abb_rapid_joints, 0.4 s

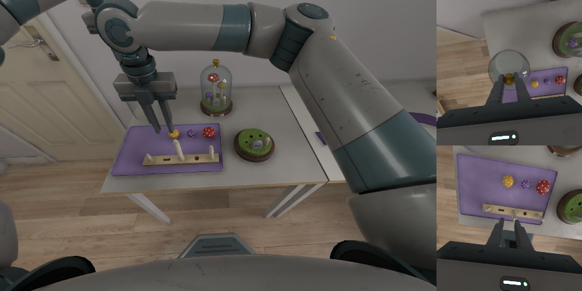R joints 101 -3 -84 95 102 -95 98, 472 150 190, -1 -1 -100, 1 -100 1, 30. L joints 108 32 -97 59 -78 100 -152, 747 310 247, -1 -1 -100, 1 -100 1, 27. Torso joints 577. Base. Head -3 52. Camera 132 -1 535, 61 -3 -79, -5 -100 0
T_ROB_R: MoveAbsJ [101.2,-2.7,-83.9,95.1,101.7,-94.7,98.4], vmax, fine, tool0;
T_ROB_R: g_MoveTo 29.8;
T_ROB_L: MoveAbsJ [107.9,31.5,-97.0,59.2,-77.9,99.8,-151.8], vmax, fine, tool0;
T_ROB_L: g_MoveTo 26.9;
Set_torso [577.2];
Set_base [0.0,0.0,0.0];
Set_head [-2.7,52.1];

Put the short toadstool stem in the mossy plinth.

T_ROB_R: MoveAbsJ [97.5,-14.2,-87.3,83.0,96.8,-91.6,97.0], vmax, fine, tool0;
T_ROB_L: MoveAbsJ [108.0,31.4,-97.0,59.1,-77.9,99.9,-151.8], vmax, fine, tool0;
T_ROB_L: g_MoveTo 0.2;
